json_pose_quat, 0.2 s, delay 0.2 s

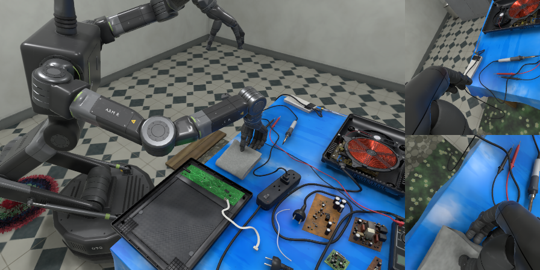R 659 -213 26, -24 -24 -94, 67 66 -34, 25, tips 15 27 125, 21 66 125, 4 66 125, -12 67 122, -28 69 109. L 600 -3 327, 0 0 -100, -100 0 0, 96, tips 15 12 123, 21 -106 124, 4 -106 125, -13 -107 122, -28 -104 102. Camera 428 -914 667, 8 77 -63, 99 -10 0
{"right": {"position": [0.659, -0.213, 0.026], "rotation": [0.067, -0.379, -0.909, 0.160], "gripper": 0.025, "thumb": [0.015, 0.027, 0.125], "index": [0.021, 0.066, 0.125], "middle": [0.004, 0.066, 0.125], "ring": [-0.012, 0.067, 0.122], "little": [-0.028, 0.069, 0.109]}, "left": {"position": [0.600, -0.003, 0.327], "rotation": [0.000, 0.708, -0.707, -0.001], "gripper": 0.096, "thumb": [0.015, 0.012, 0.123], "index": [0.021, -0.106, 0.124], "middle": [0.004, -0.106, 0.125], "ring": [-0.013, -0.107, 0.122], "little": [-0.028, -0.104, 0.102]}}

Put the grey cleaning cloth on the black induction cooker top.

{"right": {"position": [0.657, -0.214, 0.029], "rotation": [0.070, -0.378, -0.909, 0.161], "gripper": 0.010, "thumb": [0.015, 0.034, 0.125], "index": [0.021, 0.058, 0.125], "middle": [0.004, 0.059, 0.125], "ring": [-0.012, 0.059, 0.122], "little": [-0.028, 0.061, 0.109]}, "left": {"rotation": [0.000, 0.708, -0.706, -0.001]}}
